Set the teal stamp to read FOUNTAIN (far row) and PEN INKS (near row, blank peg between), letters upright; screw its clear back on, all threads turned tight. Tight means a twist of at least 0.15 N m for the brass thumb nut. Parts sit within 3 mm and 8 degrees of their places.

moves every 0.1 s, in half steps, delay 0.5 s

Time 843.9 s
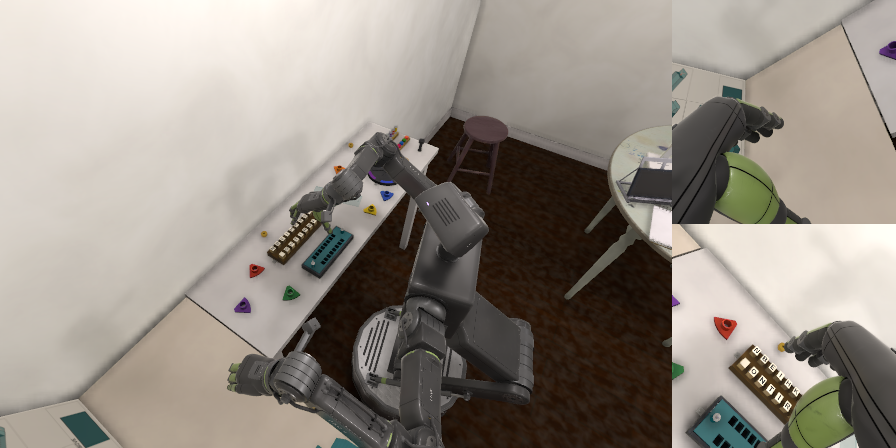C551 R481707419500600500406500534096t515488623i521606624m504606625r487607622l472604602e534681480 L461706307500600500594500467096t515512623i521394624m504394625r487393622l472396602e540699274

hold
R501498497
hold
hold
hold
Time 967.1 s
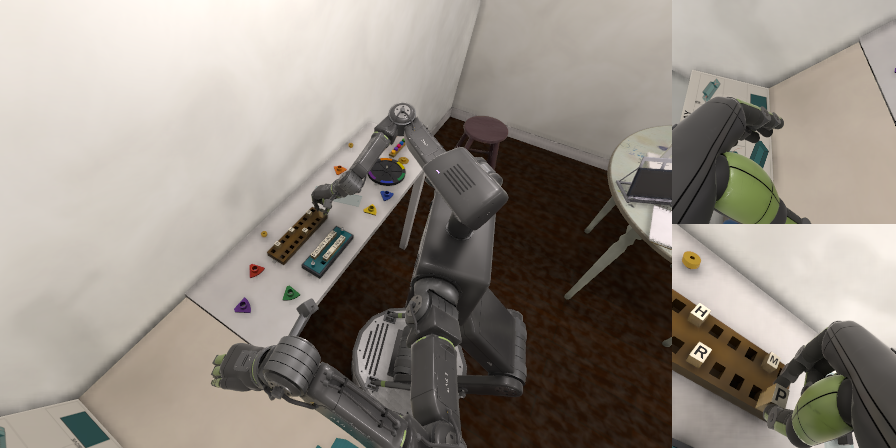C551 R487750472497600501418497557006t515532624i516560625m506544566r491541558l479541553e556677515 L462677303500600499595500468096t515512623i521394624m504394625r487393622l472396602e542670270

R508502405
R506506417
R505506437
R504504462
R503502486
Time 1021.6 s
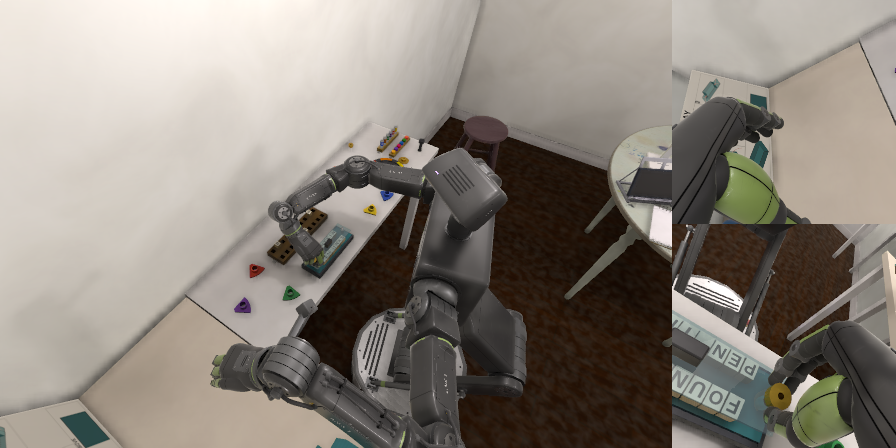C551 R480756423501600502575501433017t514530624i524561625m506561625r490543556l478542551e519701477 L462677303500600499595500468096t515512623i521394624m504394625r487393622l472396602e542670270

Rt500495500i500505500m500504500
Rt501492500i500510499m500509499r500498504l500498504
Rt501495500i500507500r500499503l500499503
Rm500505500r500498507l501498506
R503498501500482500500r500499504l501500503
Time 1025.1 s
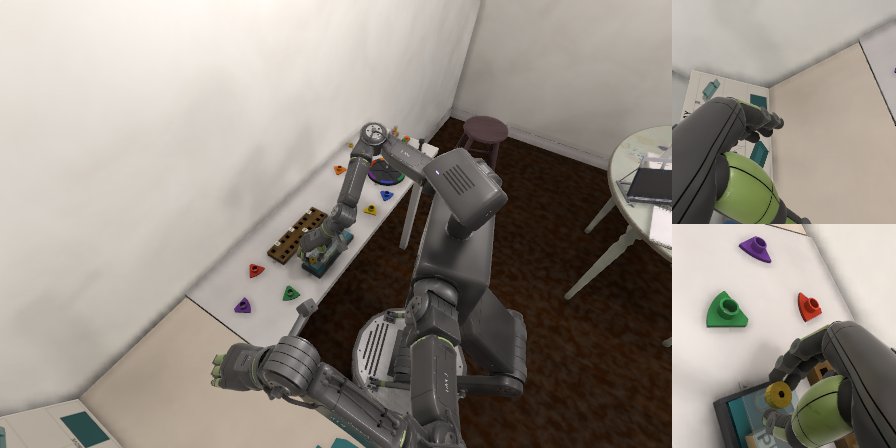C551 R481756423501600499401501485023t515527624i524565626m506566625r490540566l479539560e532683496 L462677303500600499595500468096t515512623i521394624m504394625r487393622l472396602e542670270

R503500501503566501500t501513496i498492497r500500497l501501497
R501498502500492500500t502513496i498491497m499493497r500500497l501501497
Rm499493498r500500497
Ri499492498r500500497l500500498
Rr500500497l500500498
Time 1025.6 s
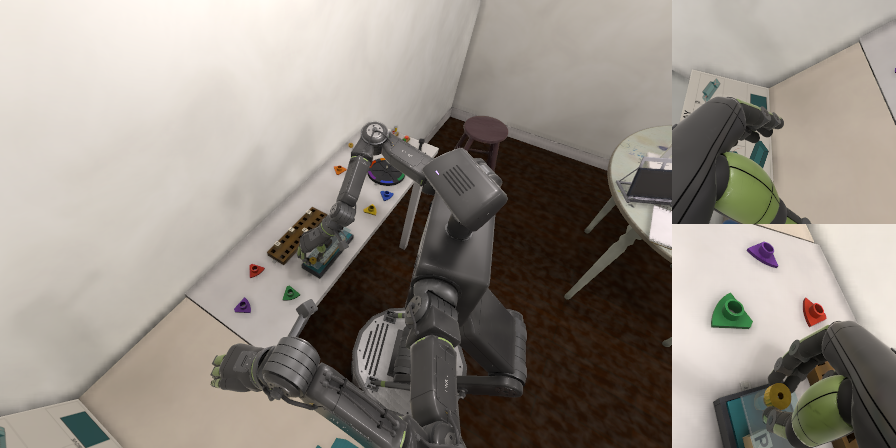C551 R481756423501600499402501482018t515530624i524562626m506563625r490540565l479539559e531684496 L462677303500600499595500468096t515512623i521394624m504394625r487393622l472396602e542670270

hold
R503498501500504500500r500501498l500501498
R503498501500530500500
R504498500497562499500
R504498500497582499500t501513496r499501499l500501499
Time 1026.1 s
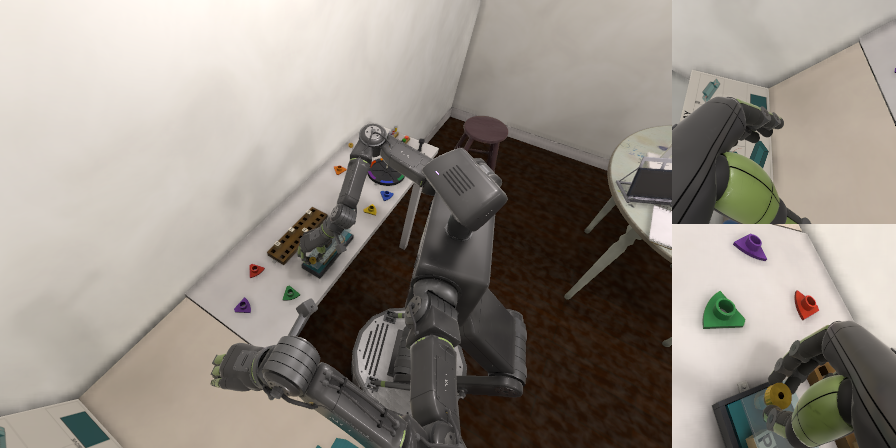C551 R481756423501600499401501488016t516531624i524562626m506562625r490540560l479540554e530684495 L462677303500600499595500468096t515512623i521394624m504394625r487393622l472396602e542670270

R503498501500588500500
R503500501502592499500
R504500502500594500500r500501499
R506498501500582500500
R501498502500484500500
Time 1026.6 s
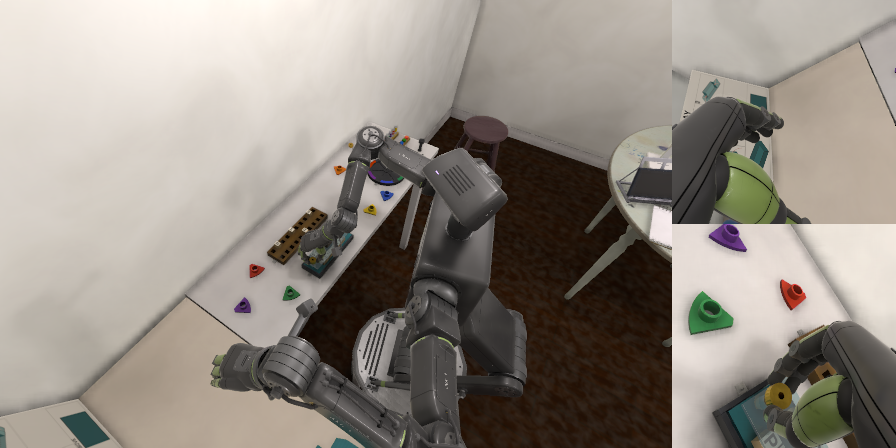C551 R481756423501600499401501511016t515531624i524561626m506562625r490541558l479541552e527685491 L462677303500600499595500468096t515512623i521394624m504394625r487393622l472396602e542670270

R501498502
hold
hold
hold
R503498501500504500500
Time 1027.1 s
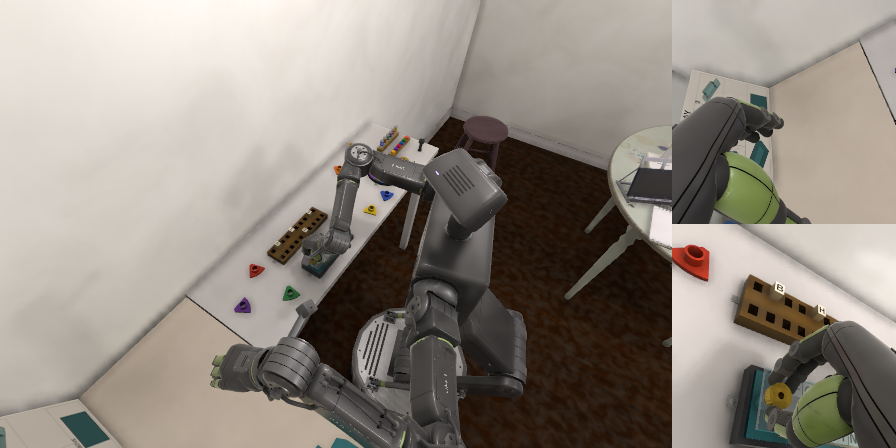C551 R480756423499600499441500580016t514531624i524561626m506562625r490542556l478542551e518689474 L461678303500600499595500468096t515512623i521394624m504394625r487393622l472396602e542670270

R503498501500530500500
R503498501500558500500
R503498501499572498500
R503498501499572498500
R504500502500568500500
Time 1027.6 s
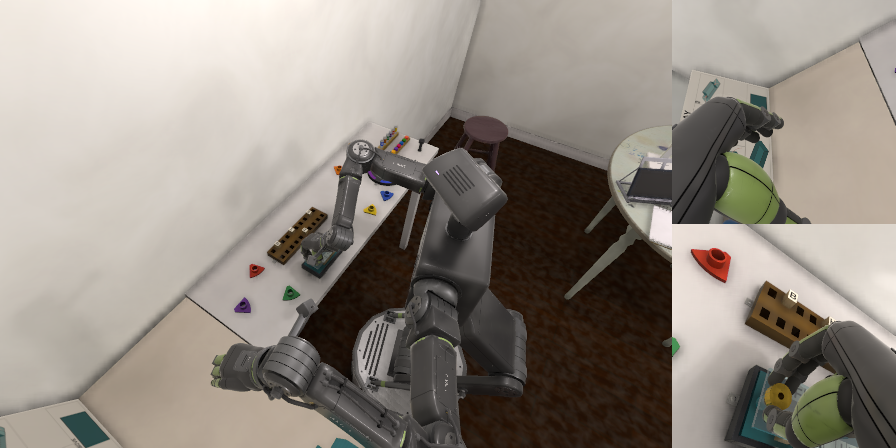C551 R480756423499600499425500566016t515530624i524561626m506562625r490542556l478542551e520688478 L462677303500600499595500468096t515512623i521394624m504394625r487393622l472396602e542670270

R504498502500562500500
R504498500500558500500
R504500500500554500500
R503500501500540500500
R503498501500528500500
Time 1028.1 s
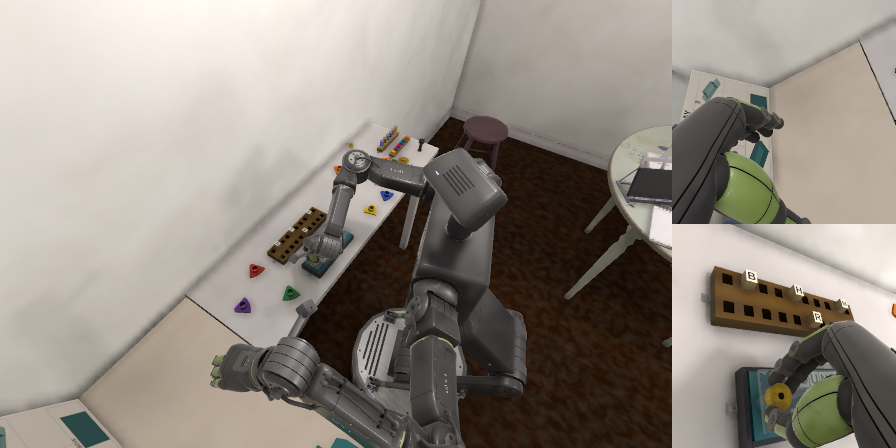C551 R480756423499600499465501594016t514530624i524561626m506562625r490542556l478542551e516691469 L461678303500600499595500468096t515512623i521394624m504394625r487393622l472396602e542670270

R503498501500520500500
R503500501498518501500
R503498501498518501500
R503498501499520498500
R503500501499534498500
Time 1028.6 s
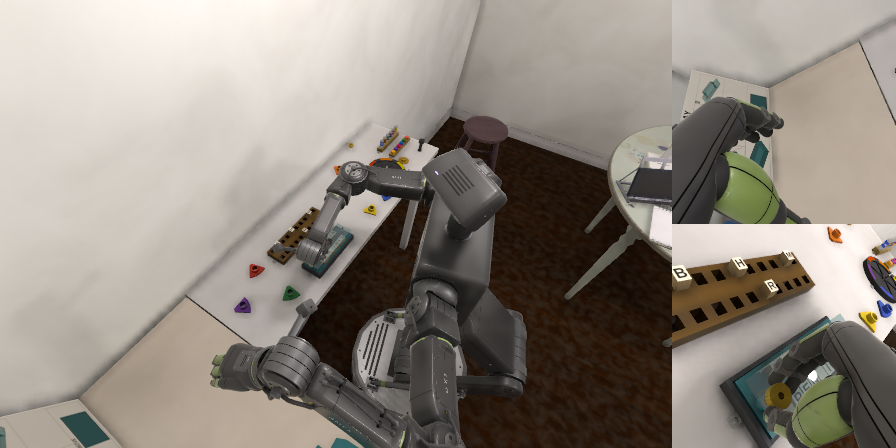C551 R480756423498600500513500599016t515530624i524561626m506562625r490542556l478542551e514696461 L461677303500600499595500468096t515512623i521394624m504394625r487393622l472396602e542670270

R503500501500546500500
R503498501500540500500
R503498501498528501500
R503498501500498500500
hold
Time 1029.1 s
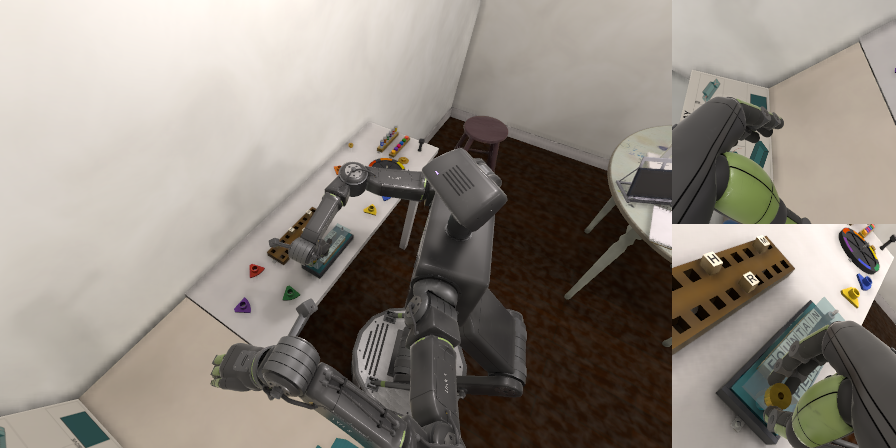C551 R480756423499600501534500594016t514530624i524561626m506562625r490542556l478542551e514694459 L462677303500600499595500468096t515512623i521394624m504394625r487393622l472396602e542670270

hold
hold
hold
Rt501511497i499493498m500495498r500501499
R503496501498494501500t500505499i499497499m500498499e500488496
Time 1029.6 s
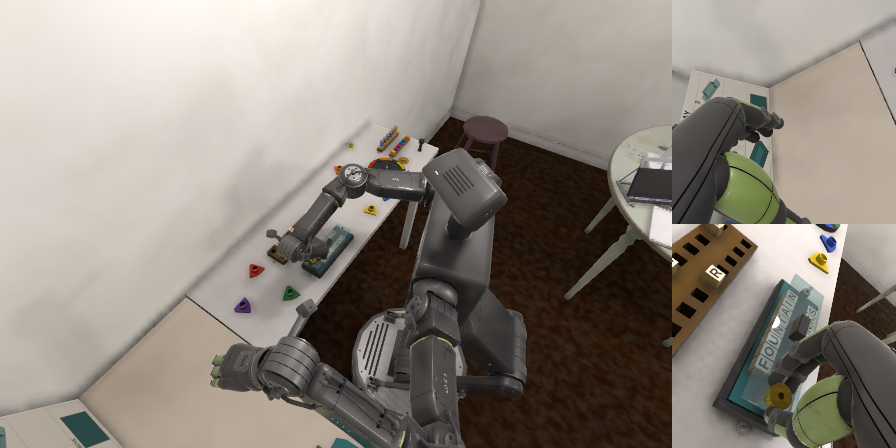C551 R480756423499600501557500582016t514530624i524561626m506562625r490542556l478542551e513694456 L461677303500600499595500468096t515512623i521394624m504394625r487393622l472396602e542670270

R503498501500468500500t500499500i500501500m500501500r500499500e502488503
R503500501501438502500t500497500i500503500m500503500r500499500e501496513
R503498501498414501500t500495500i500504500m500505500e503502531
R501500502498404501500t499499500i500503500m500502500r500500502l500499501e508504545
R501500502501408502500t500495500i500507500m500506500
R503498501501426502500m500506500r500499504l501498503e511452528
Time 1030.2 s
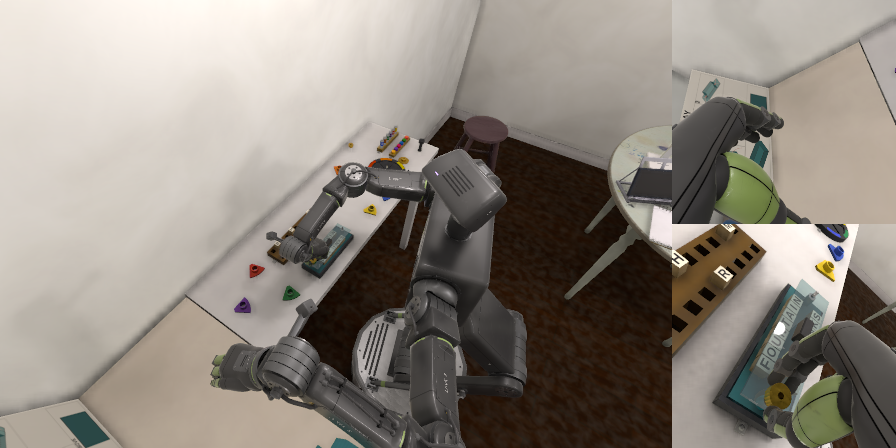C551 R480755423499600501551500586017t515530624i524562626m506562625r490543556l478542551e513693456 L461678303500600499595500468096t515512623i521394624m504394625r487393622l472396602e542670270

R503496501500456500500r500499502l501499505
Rr500499506l500499504
Rl500500502
Rr500500504l500500502
R502498503500496500500t500499500r500500502
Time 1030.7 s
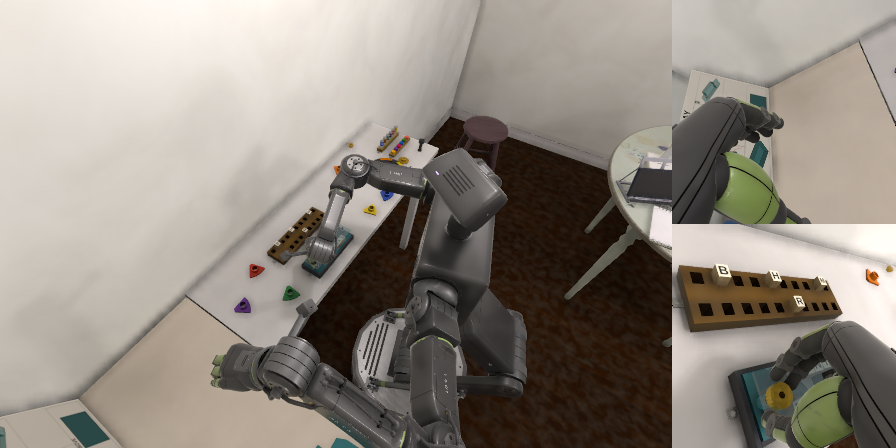C551 R480756423498600500475500597029t515525624i524569626m506568625r490542558l478541552e515692465 L462677303500600499595500468096t515512623i521394624m504394625r487393622l472396602e542670270

R502498503500474500500r500500502
R501498502500446500500l500500502
R501498502500424500500
R502498503500414500500i499498499
R504498502501408502500t500504500i499496499m500498500r500500499l501500500
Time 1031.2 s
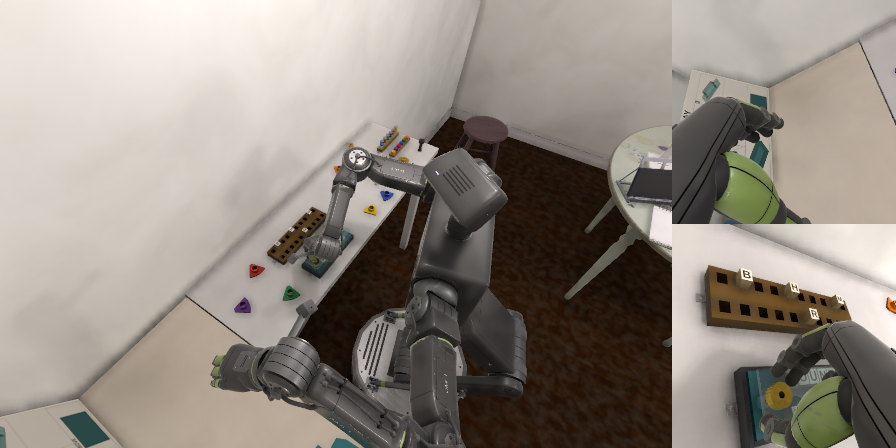C551 R480756423499600500463500593035t515522624i524572626m506572625r490540564l478539557e516686467 L462677303500600499595500468096t515512623i521394624m504394625r487393622l472396602e542670270

R504498502501408502500t500503500i500498499m501497500r499500500l501500500
R501496502500418500500i500498500m500499500
R501498502500432500500i500500501m500498500
R501498502500460500500t500503500i500499500
Rt500499500i500501500m501500500r501500500
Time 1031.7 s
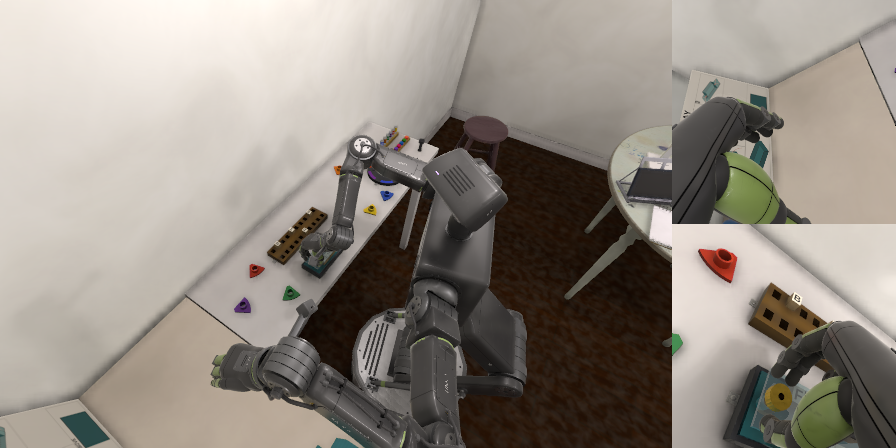C551 R480756423500600500417500555035t515522624i524570625m506572625r490540566l478539559e520682477 L462677303500600499595500468096t515512623i521394624m504394625r487393622l472396602e542670270

Rt500500501m501500500
Ri500501500
Rt500504500i500496500m500496500
R504498502499500503500t501508498i500496499m499496499r500500499
R504496502t500506500i500496500m499496500r499500500
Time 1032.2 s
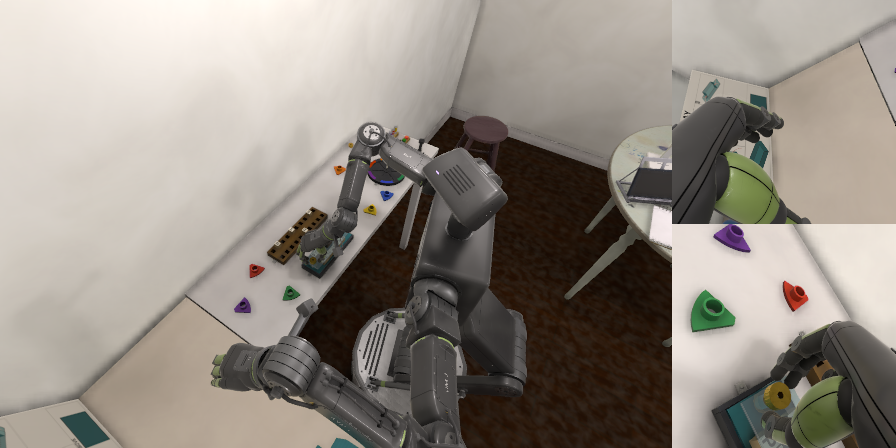C551 R481756423500600500400500500028t515526624i524568625m506569625r489540566l479539559e528680491 L462677303500600499595500468096t515512623i521394624m504394625r487393622l472396602e542670270

Ri500496500m500496500
R503498501t500497501m500496501
Rt500497500i500501500m500496500
R503498501t500509498i499498499m500498499
Rt502521493i499492497m500493496r500500497l500500498
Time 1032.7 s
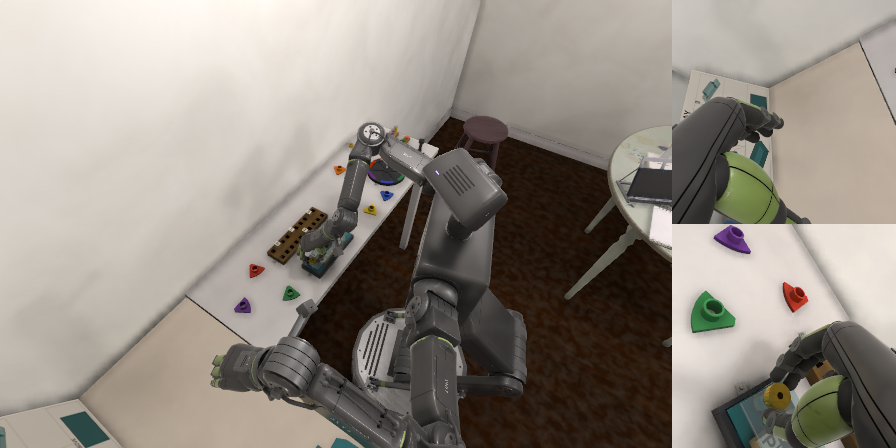C551 R481756423499600500400499501022t515529624i524565625m506566625r490540566l479539559e529680492 L462677303500600499595500468096t515512623i521394624m504394625r487393622l472396602e542670270

Rt503529489i498487496m499489494
Rt502521493i499490497m499490496l501500497
Ri498489497r500500497
Rt502520493m500490496l501501498
Rt502521493r500500497l500500498
R501498502500508500500t502522491i498488496r500501497l500500498
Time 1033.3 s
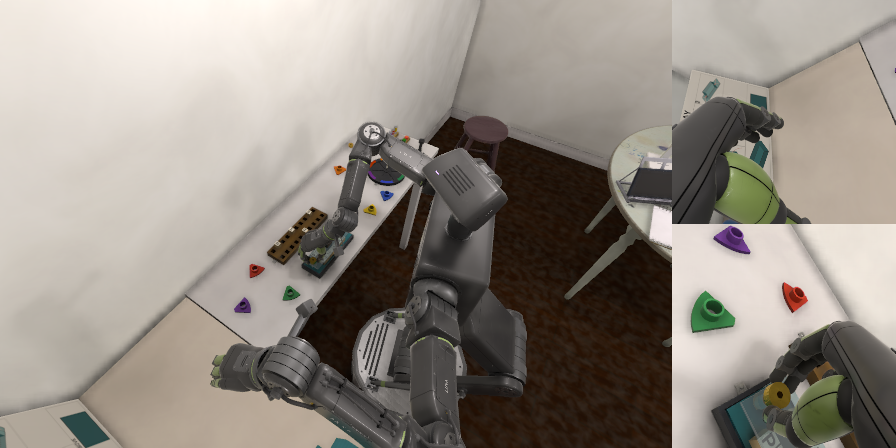C551 R481756423499600500400499501017t515531624i523564625m506563625r490540565l479539559e529680492 L462677303500600499595500468096t515512623i521394624m504394625r487393622l472396602e542670270

R503498501500524500500t502523491m500489495l500500498
R503498501500534500500r500501497l500501498e482498471
R503498501500538500500t503524491l500501498
R503498501500538500500i498488496m500488495r500501498
R501498502500538500500t505526490i498487496m499487494l500501499
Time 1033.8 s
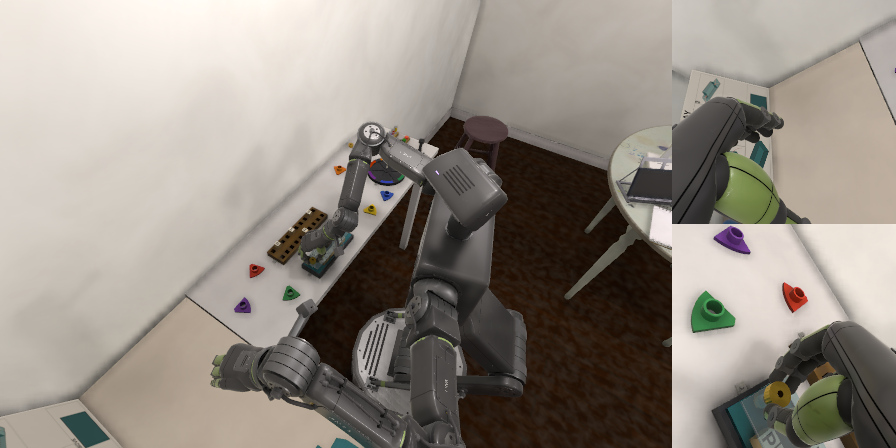C551 R481756423499600500400499501016t515532624i523563625m506562625r490540560l479540555e529680492 L462677303500600499595500468096t515512623i521394624m504394625r487393622l472396602e542670270

R501498502499538498500t506528488i498486495m499486493r500501499l500501499
R503498501499538498500r500501499
R503498501500532500500r500501499
R503498501500522500500t507528488r500501499
R504498502500514500500
